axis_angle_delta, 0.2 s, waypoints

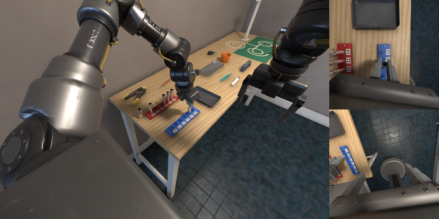R 521 68 267, 0 0 -100, 0 -100 0, 110. L 569 330 88, 34 -8 -94, -21 -98 0, 14. Camera 108 57 572, 50 49 -71, 70 -72 0

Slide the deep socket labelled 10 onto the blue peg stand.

right position: 0.0 0.0 0.0
left position: -0.1 0.0 -0.9; gripper: 0.0
